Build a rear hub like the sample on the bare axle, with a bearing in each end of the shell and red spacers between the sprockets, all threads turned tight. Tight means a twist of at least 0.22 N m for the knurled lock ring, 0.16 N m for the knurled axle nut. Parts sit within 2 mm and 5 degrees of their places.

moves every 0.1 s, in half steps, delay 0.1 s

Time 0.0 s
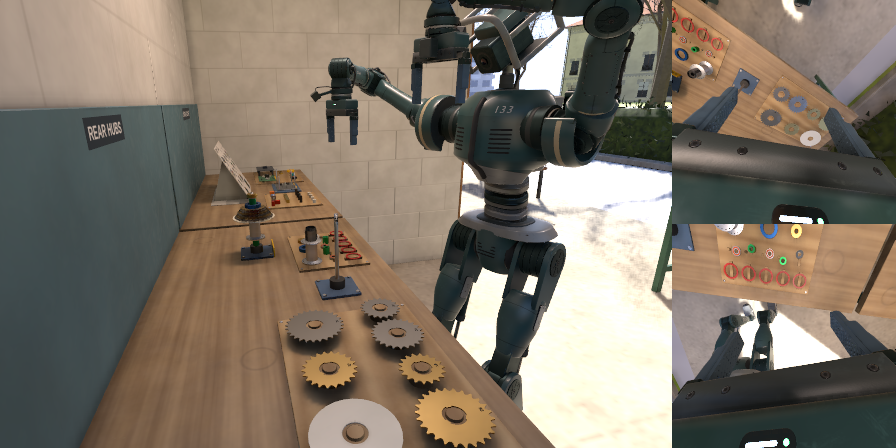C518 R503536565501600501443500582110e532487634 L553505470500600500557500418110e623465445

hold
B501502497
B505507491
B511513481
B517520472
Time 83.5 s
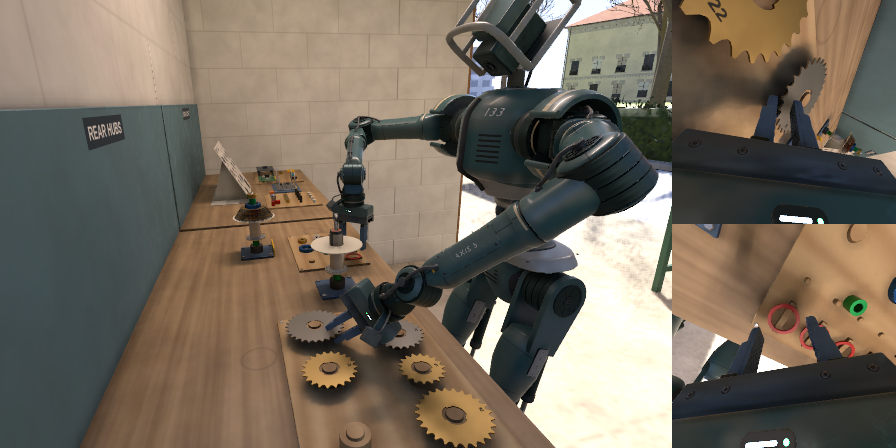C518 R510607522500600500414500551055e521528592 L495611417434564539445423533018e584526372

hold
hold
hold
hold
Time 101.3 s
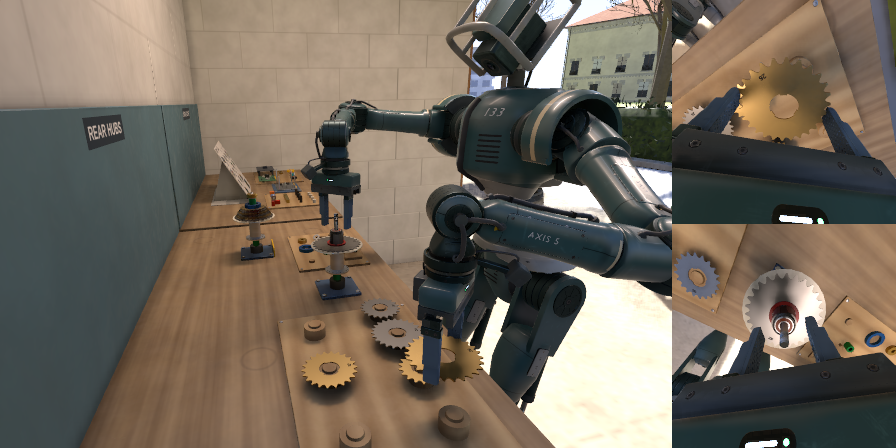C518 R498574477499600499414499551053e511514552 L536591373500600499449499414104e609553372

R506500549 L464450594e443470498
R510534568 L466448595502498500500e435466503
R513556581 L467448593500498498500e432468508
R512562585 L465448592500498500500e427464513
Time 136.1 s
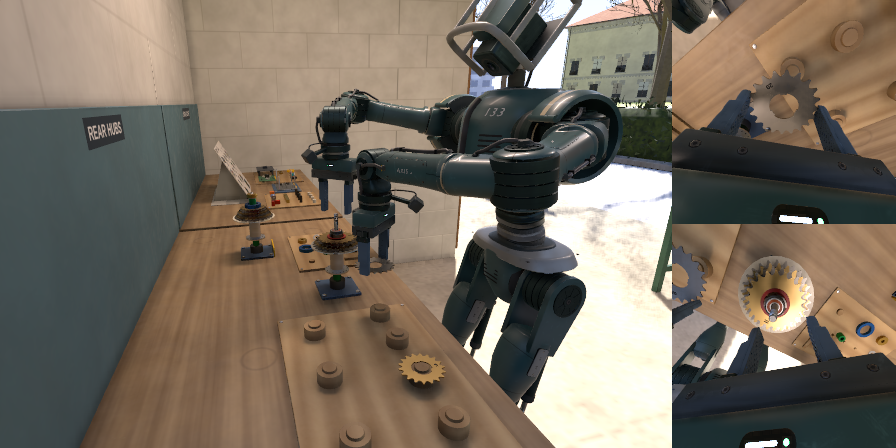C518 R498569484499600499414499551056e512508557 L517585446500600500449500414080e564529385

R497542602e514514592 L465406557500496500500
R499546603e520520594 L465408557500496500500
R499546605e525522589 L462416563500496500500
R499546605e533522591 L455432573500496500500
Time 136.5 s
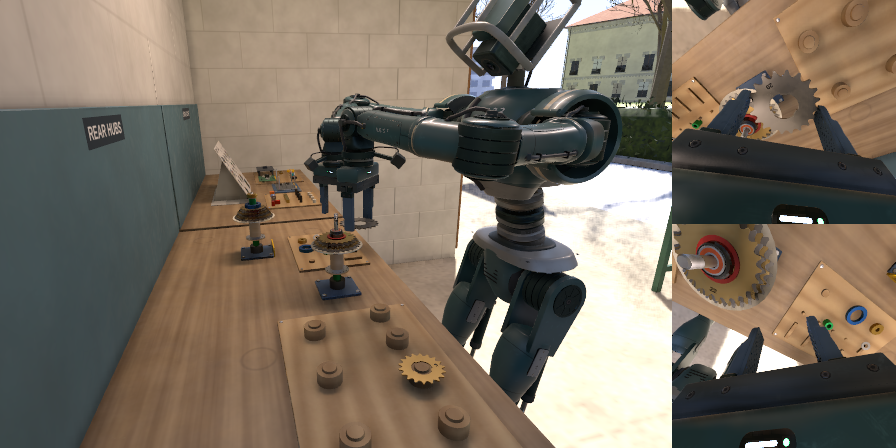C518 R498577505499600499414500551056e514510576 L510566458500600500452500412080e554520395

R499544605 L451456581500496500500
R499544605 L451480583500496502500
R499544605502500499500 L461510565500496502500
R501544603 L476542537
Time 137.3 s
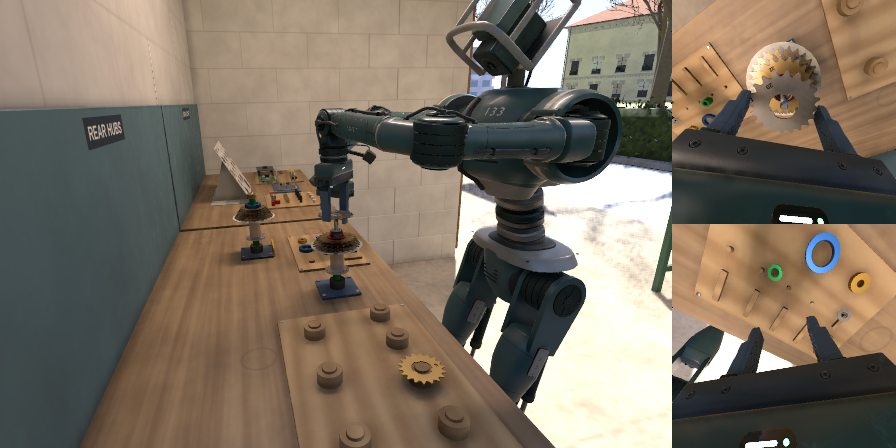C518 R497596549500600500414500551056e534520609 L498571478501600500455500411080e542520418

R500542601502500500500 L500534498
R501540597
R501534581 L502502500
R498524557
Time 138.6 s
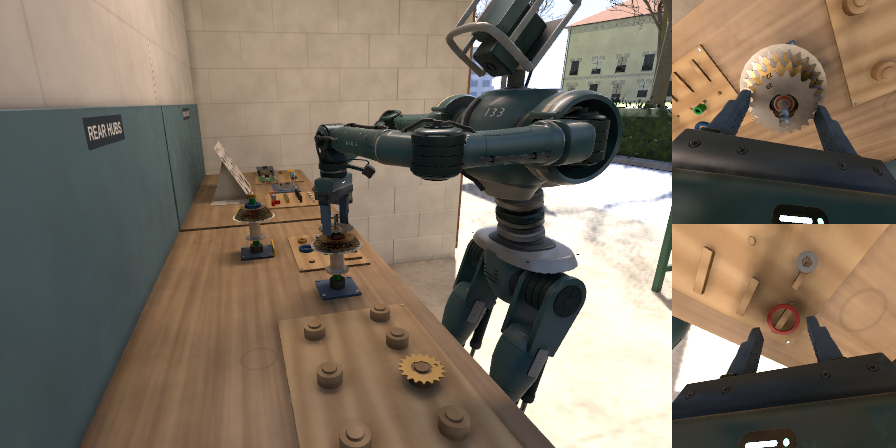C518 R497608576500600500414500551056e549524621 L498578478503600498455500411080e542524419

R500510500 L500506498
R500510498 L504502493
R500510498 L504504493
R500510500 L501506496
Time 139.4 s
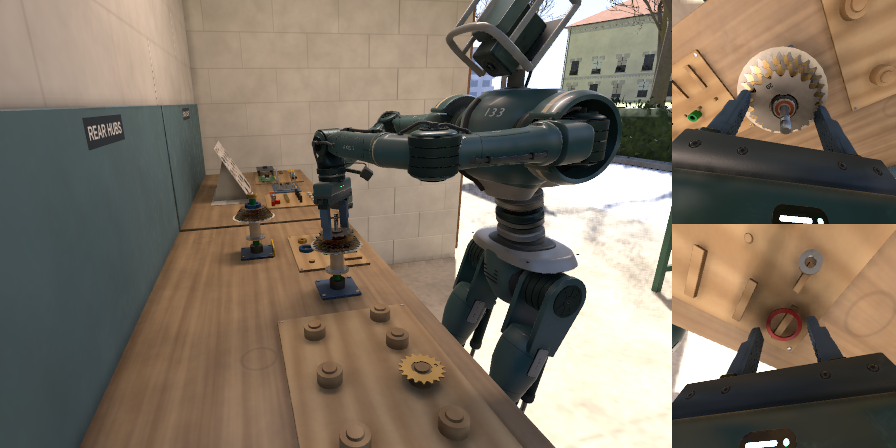C518 R497612576500600500414500551056e548525620 L498580478506600495455498411080e541525421

R500510500 L497502495
R498510500 L501504496
R498510500 L506502500
R500506500 L503502503
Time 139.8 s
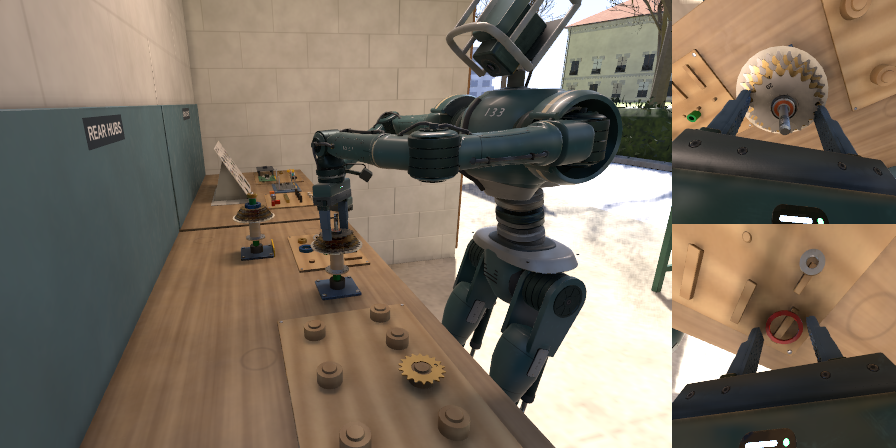C518 R497614576500600500414500551056e548525620 L498581478506600495455499411080e541526421

R502502500500500500460 L499502506
R500500500500500500460 L497504503503502503500
R500500500500500500460 L498504500508502508500e508496475
R500500500500500500460 L500506498510500509500
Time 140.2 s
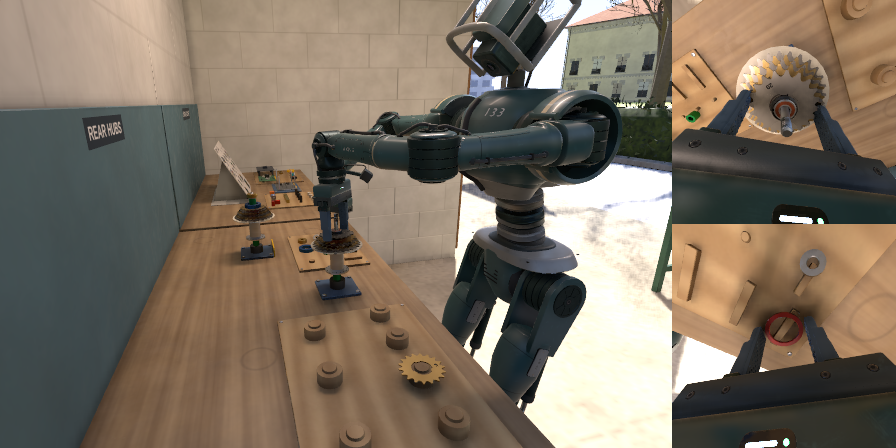C518 R497615576500600500414500551046e547525620 L498581478505600496455498411080e541526421

R500500500500500500490
R500500500500500500490 L500500500
R500500500500500500490
hold
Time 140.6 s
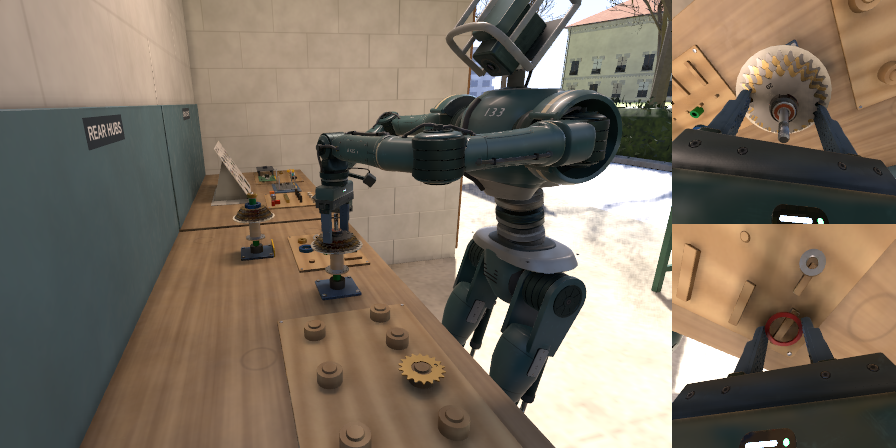C518 R497615576500600500414500551044e547525620 L498582478501600500455501411080e542526417

hold
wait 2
R500480500 L500500500500500500510
R500454498 L500496500500500500509
R501426488 L500480500
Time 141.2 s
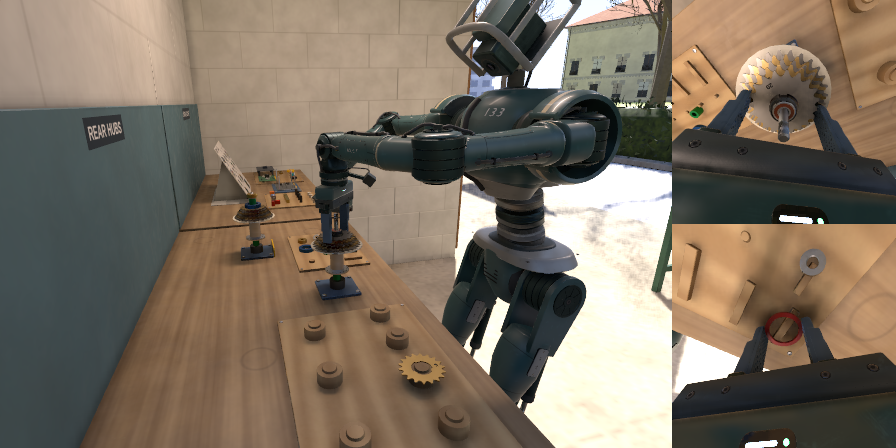C518 R497613576500600500414500551044e548525620 L498582478501600500455500411080e542526417

R501410471 L500458500
R499412444e483478492 L501434496e498486500
R499426421e463476476 L505426489500500500496e505464489
R500436409e449476467 L512452468e512468470
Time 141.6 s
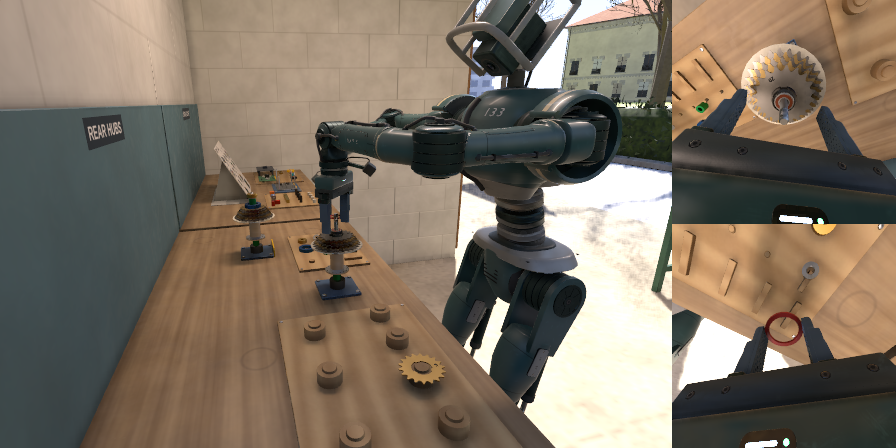C518 R497596570500600500414500551044e549522621 L498574478501600500455500411089e542523417

R501440405e446478462 L520484445500502500500e521486450
R501440405e443474455 L529516425e534508430
R501440405e445470449 L536534412500502500500
R501440405498500500500 L538542406500502500500
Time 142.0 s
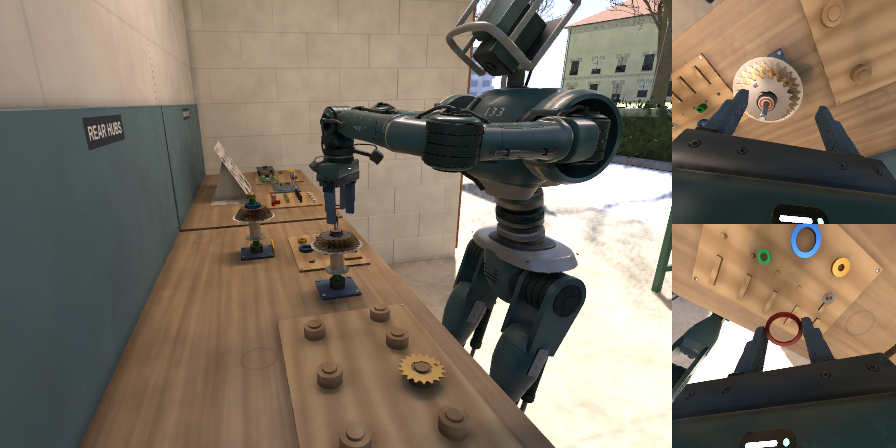C518 R497585553500600501414500551044e537517613 L501568470501600500454500411085e547520407

R501440405 L538542406500502500500
R499444403 L538542406500502500500
R500448401 L538542406
R501454397e454466419 L538542406500502500500e570512435
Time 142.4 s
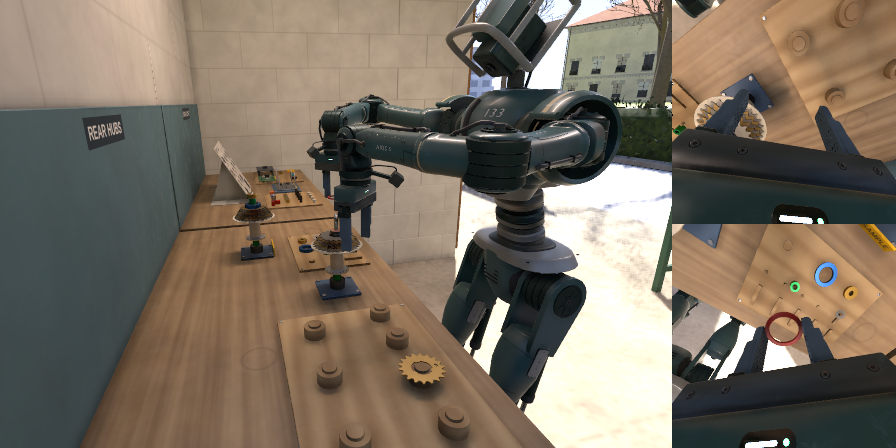C518 R498571531500600500414500551044e526510600 L510577448500600500453500412085e559525390

R501462395e458468411 L538542406
R502474393e462476406 L538542406500502500500
R500484391e466486403 L538542406
R501492389e472490398 L538542406500504500500
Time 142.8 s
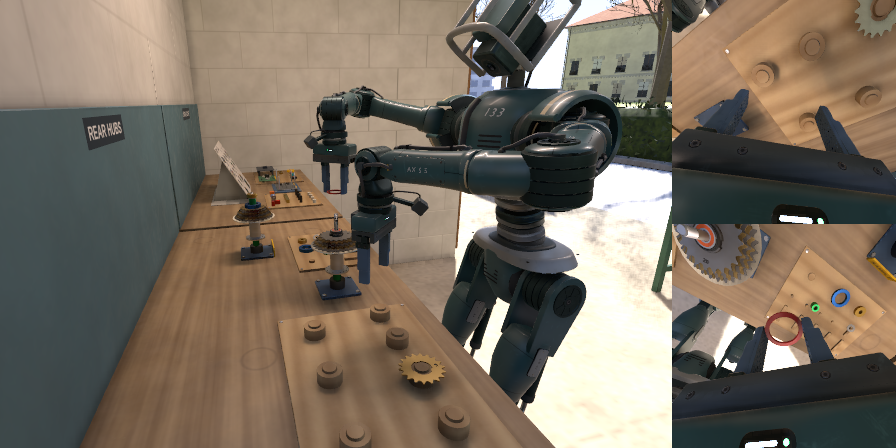C518 R498563509500600501414500551044e517504581 L518586428500600500452500412085e574528377

R501496389e479496396 L538542406
R501500397e486500406 L538540406
R501504412e492504416 L538540406498502500500
R500516440498500500500e496506441 L535540410
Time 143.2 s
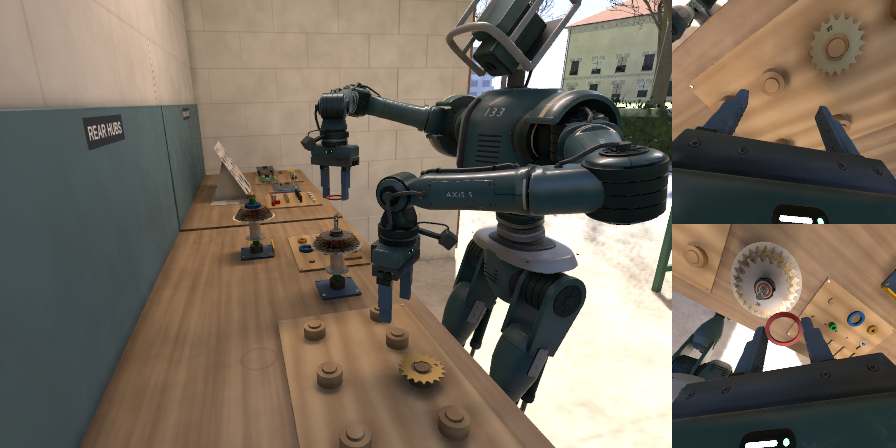C518 R498562488500600501414499551044e513503559 L525594410500600501450500413085e590529369

R499532469 L530536419500502500500
R499552489 L523526440
R499566498500500500500 L515516463
R500560502 L506508483
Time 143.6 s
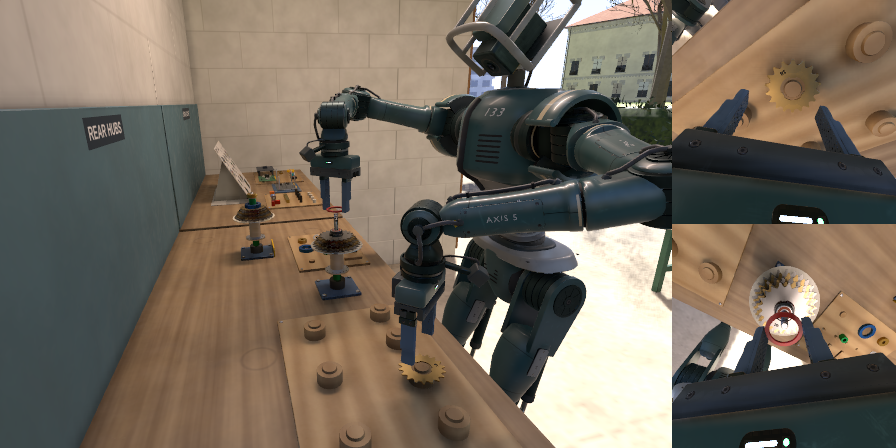C518 R498568477500600500414500551044e512506551 L532603391500600500449500414085e602530367

R500542502
R500520502
R500506500
L500500500
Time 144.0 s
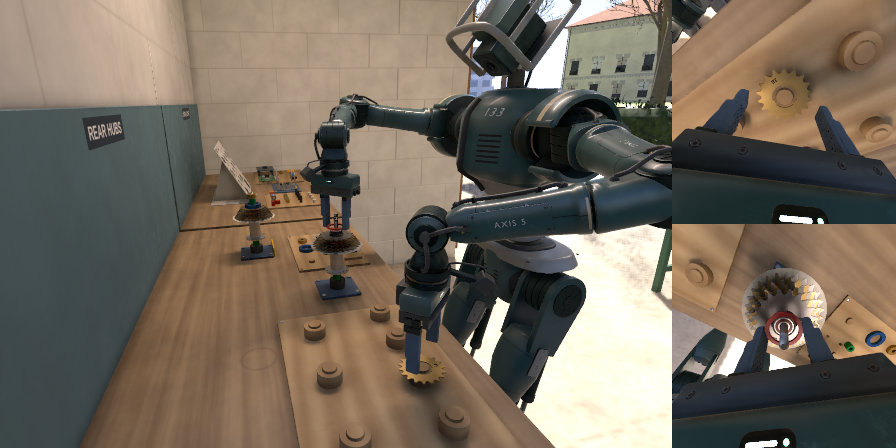C518 R498577477500600500414500551044e511511550 L533604389500600500449500414085e603530366

hold
R500502500 L500502500
R500508500 L500514500
R500516500500500502500 L499528498500502500500
R500520500 L499534498
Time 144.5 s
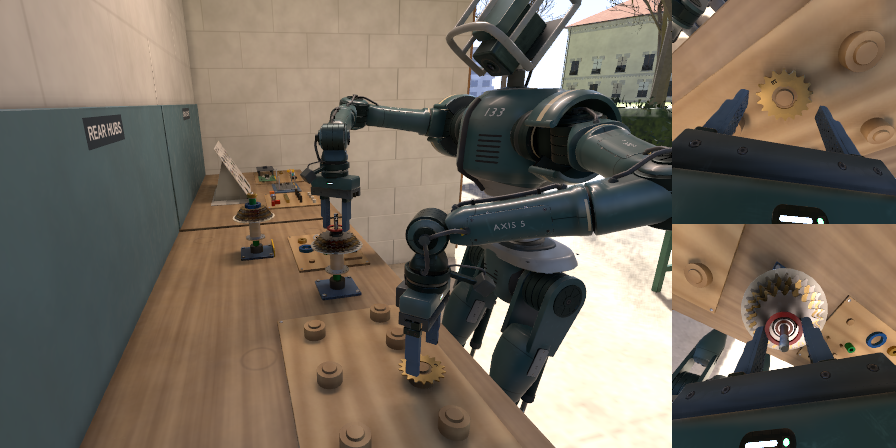C518 R498578477500600500414500551044e511511550 L533606389500600500449500414085e603530366

R500520500 L500530500
R500512500 L500518502
L500508500
hold
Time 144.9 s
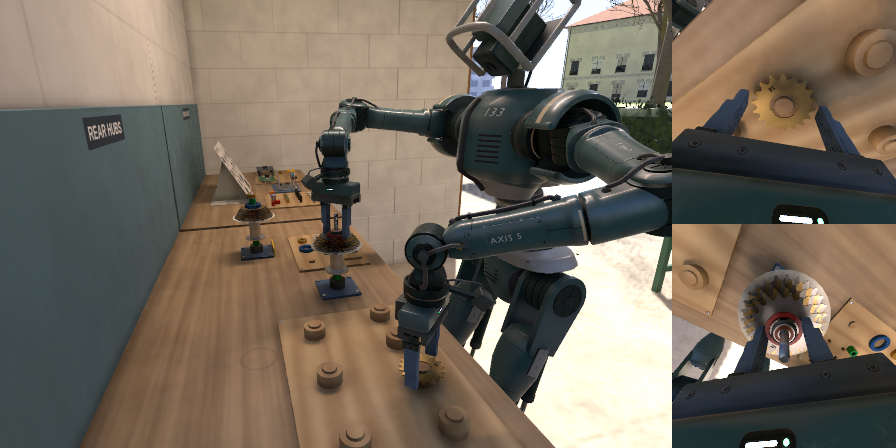C518 R498582477499600500414499551044e511513550 L533611389500600500448500415085e602532367

hold
L500500500500500500460
L500500500500500500460
L500500500500500500460
L500500500500500500460
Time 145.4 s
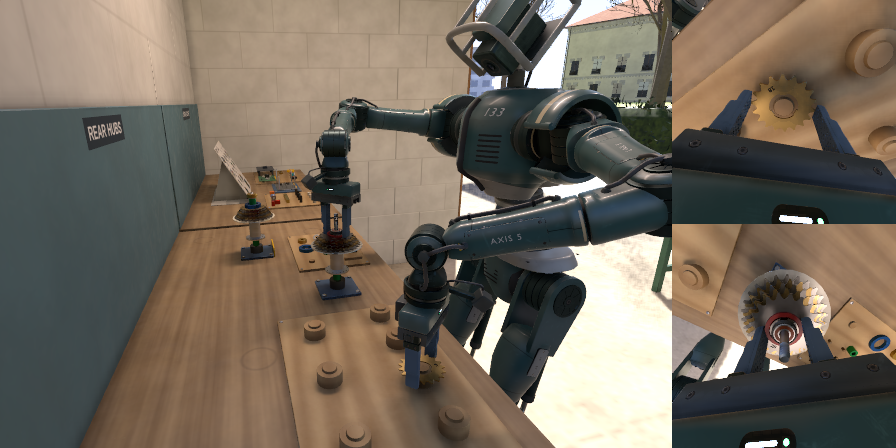C518 R498582477499600500414499551044e511513550 L533611389500600500448500415078e602532367

L500500500500500500490
L500500500500500500490
L500500500500500500490
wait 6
R500502500498500500510 L500478500
R500498500498500500509 L500454502
R500482500500500500500 L495426511
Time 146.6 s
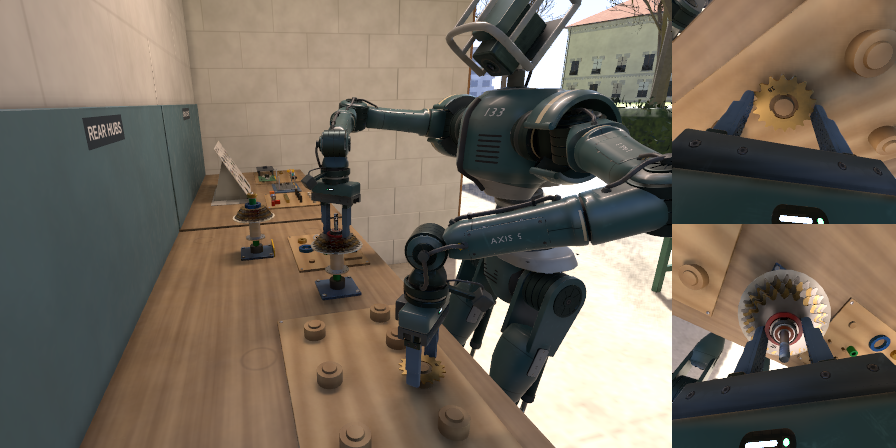C518 R498582477500600500414500551047e511513551 L533610389500600500448500415072e602532367

R500458500e504474501 L489410526
R500428500e506458500 L480412549500498500500
R500410500e509452504 L472426571
R499414504 L467436582
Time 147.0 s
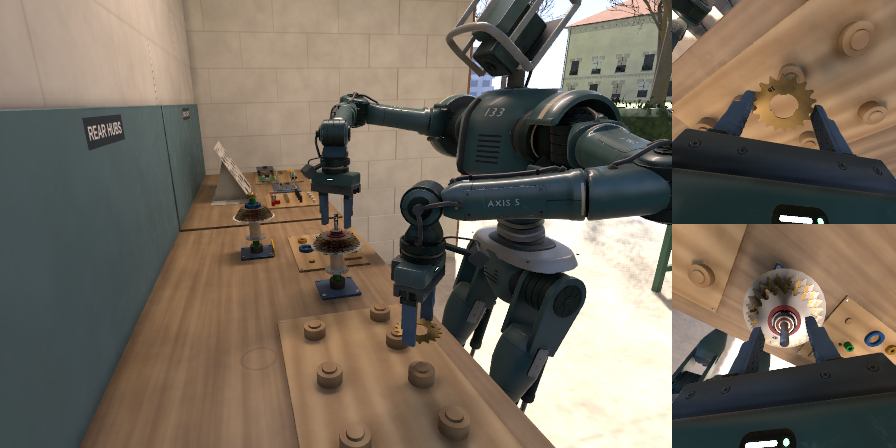C518 R498573477499600500414500551053e511509551 L531593394499600500449500414072e601528367

R495434513500496500506 L466440586500498500500e431482520
R486462540500490500500 L466440586e428478525
R475486566500484500500 L466440586500496500500e427478529
R468502587500480500500 L466438586e427476535
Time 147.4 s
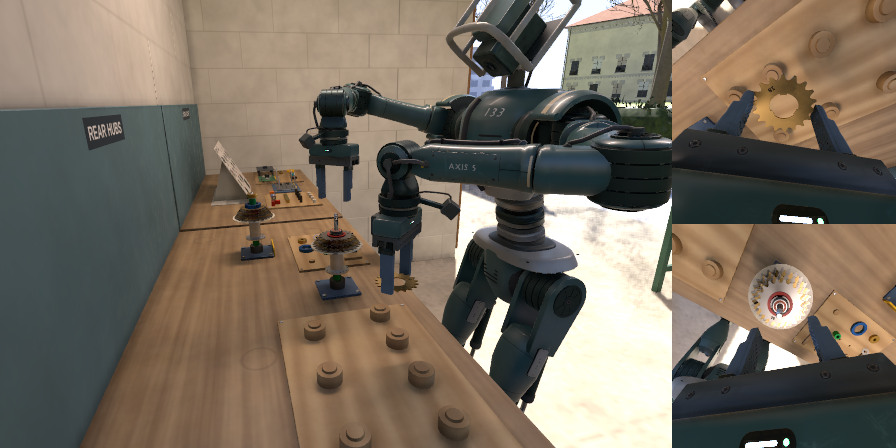C518 R497559481499600500412500548059e513502555 L524579412499600500450499414072e587524370

R464510596500478500500 L466440586
R464524596502478499500 L466442588500498500500
R467542591502480499500 L465448590
R470560581502482500500e512530561 L462456594500498500500
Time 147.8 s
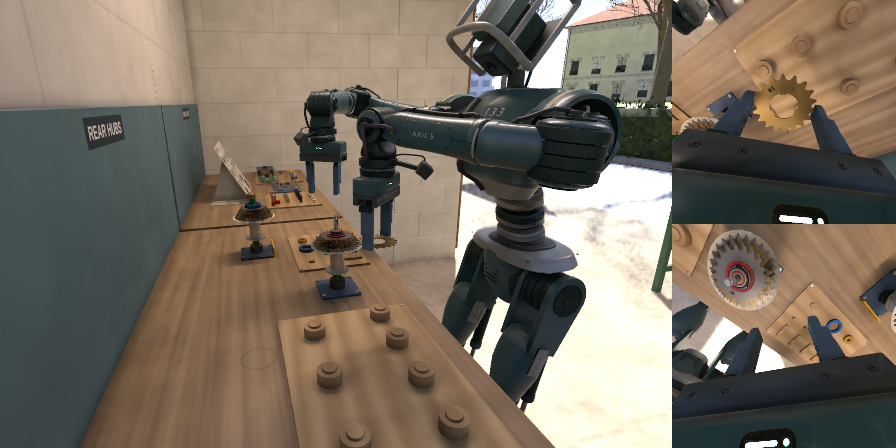C518 R490561500500600499406500535059e514505571 L517567430500600500451500413072e571519379

R471572573500484500500e513532555 L462464596502498500500
R475578566500484500500e512532544 L461474598502496500500
R476582564500484500500 L458482601
R476582564501486502500 L458492603500498502500
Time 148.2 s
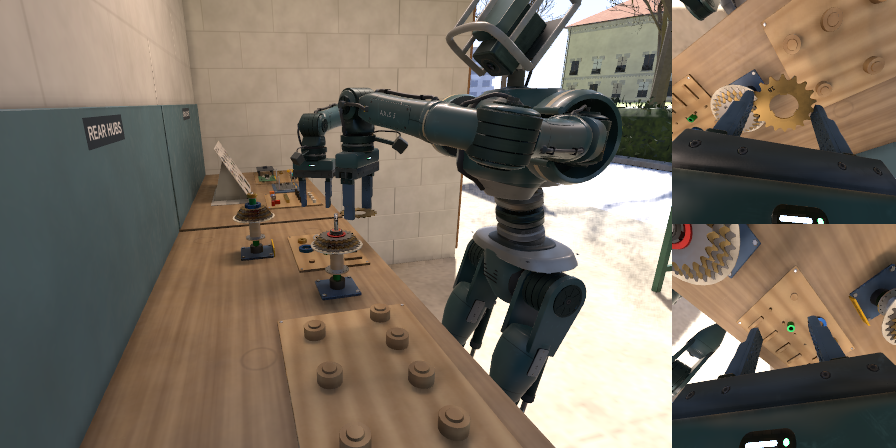C518 R484575515500600500403500522059e516512583 L509559450500600500453500412072e556515393

R475582566502486500500 L460498601500498502500e449488588
R476582564500486500500 L465502590e458488584
R476582562500486500500 L471508575500498500500
R479576559500486500500 L480530547
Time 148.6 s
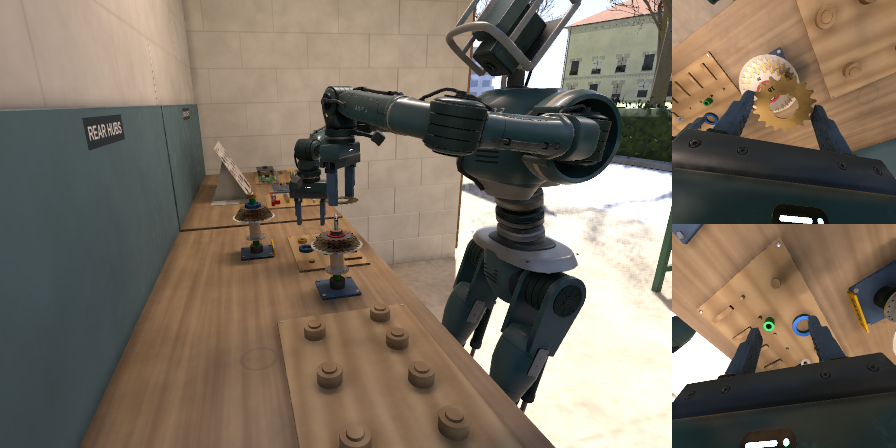C518 R479593529500600500401500512059e519520590 L501558471500600500454500411072e545513411

R480570555500488500500 L491554520
R484552539501490502500 L497570503
R490532524 L500572500
R495512511500498500500 L502560499
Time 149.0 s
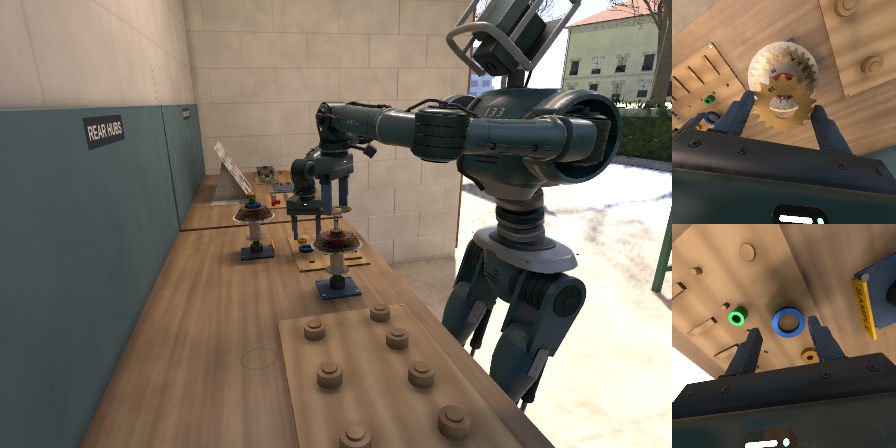C518 R475607540500600500400500502059e521527593 L498568478500600500455500411072e542518417

L502542500
L500520500
hold
hold
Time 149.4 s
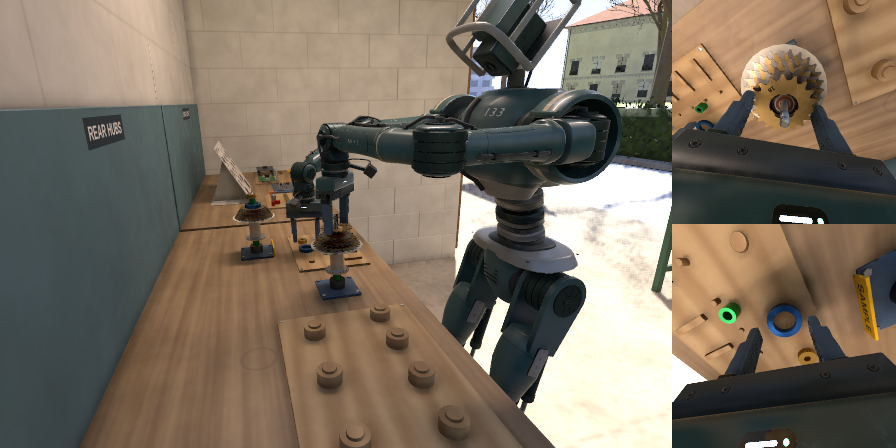C518 R474609541501600500400501502059e521528593 L498577478500600500455500411072e542523417

hold
R500502500 L500502500499500498500
R500506500 L500504500494502492500
R500510500 L500506502492502490500
R500512502500500502500 L500506502
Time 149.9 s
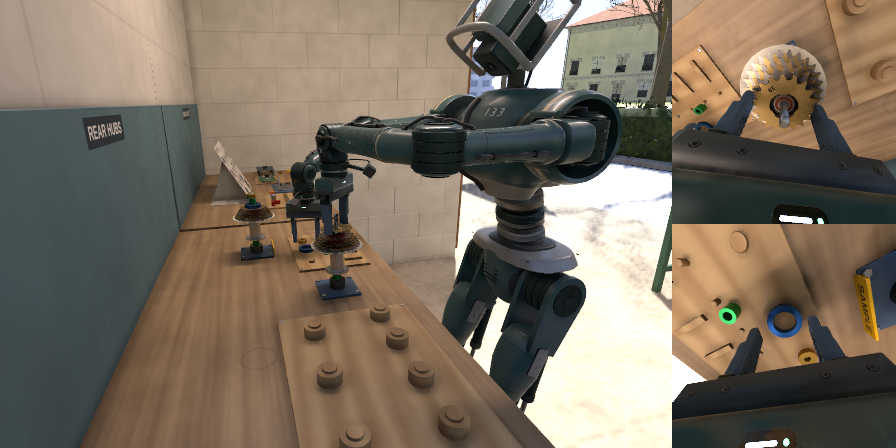C518 R474609541500600500400500502059e521528593 L498577478503600498455499411072e542523418

R500512502 L500506498
R500510500 L502504492
R500510500 L501504494
R500510500 L503506497503500503500
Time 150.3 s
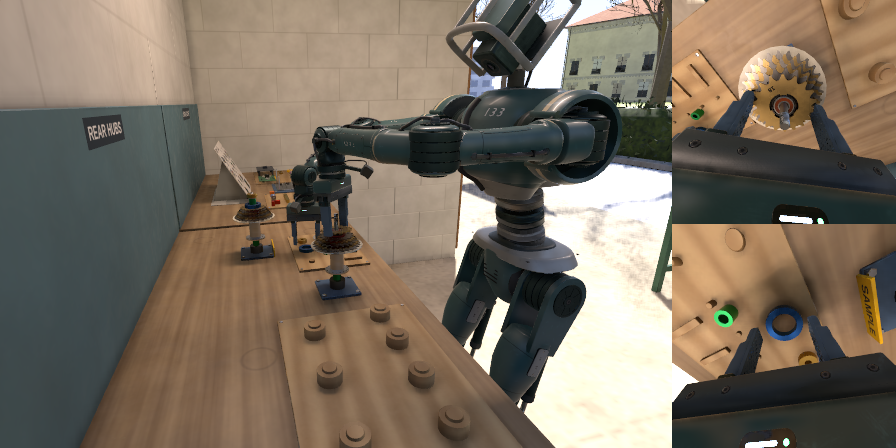C518 R474612541500600500400500502059e521529593 L498578478505600496454499411072e541523420

R500510500e497498495 L502508500503500505500
R500508500 L500508502
R498508500 L497508505
R500510500 L496506501
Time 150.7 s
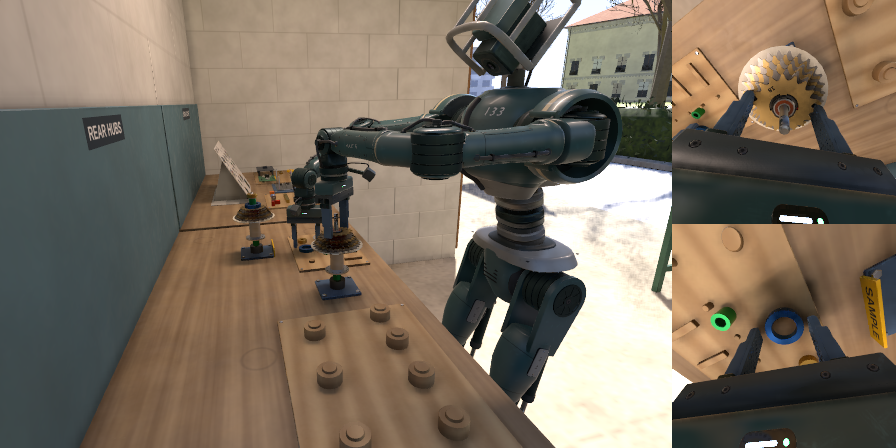C518 R474614541500600500400500502059e521529593 L498580478502600498454499411072e542524418

R500510500 L497504495
R500510500 L501502494
R500510500 L507502498501500502500
R500506500 L503502503503500503500
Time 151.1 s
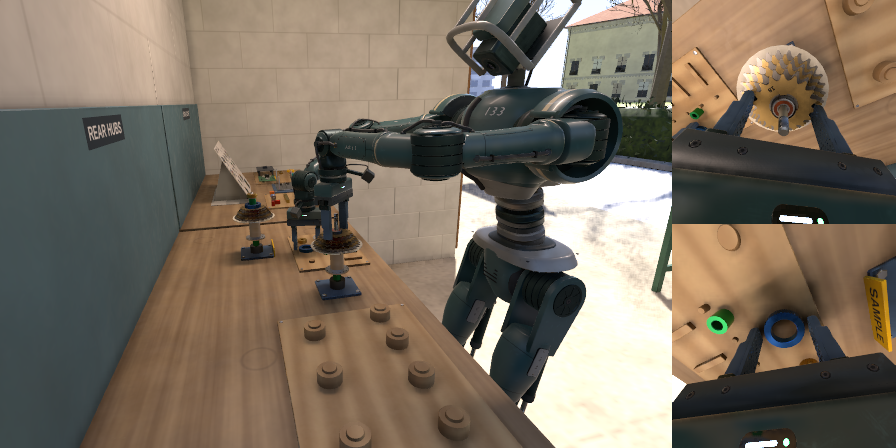C518 R474616542500600500400500502059e521530592 L498580478503600498454499411072e542525418

R500502500500500500460 L499502504503500503500
R500502500500500500460 L498502501503500503500
R498502500500500500460 L497502497
R498502500500500500490 L499502496
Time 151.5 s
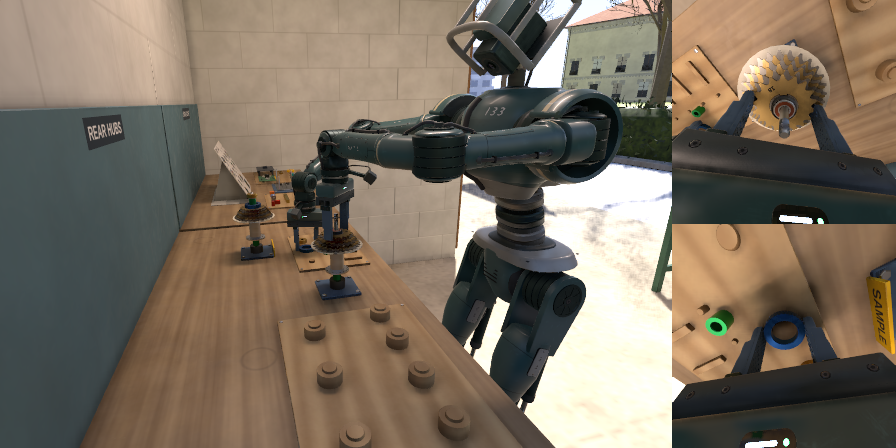C518 R474616542500600500400500502046e521530592 L498581478500600500454500411072e542525417

R498502500500500500490 L505502497e501490494
R500502500500500500490 L504502499e500494498
L500502500e500500502
Le497498505
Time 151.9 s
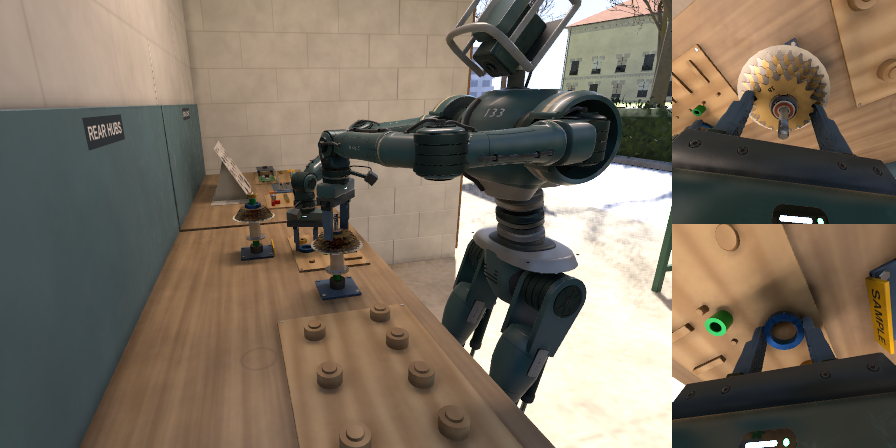C518 R474616541500600500400500502045e521531592 L498581478499600501454500411072e543524416

R500502500e500500500
Le500500500
hold
hold
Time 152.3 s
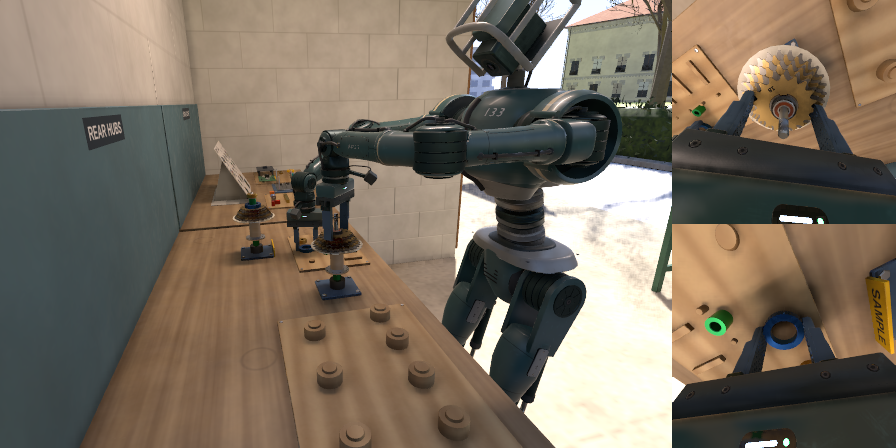C518 R474616542500600500400500502045e520530592 L498581478500600501454500411072e543524416

L500500500
hold
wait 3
R500480500 L500500500500500500510
R500452498500498500500 L500498500500500500509
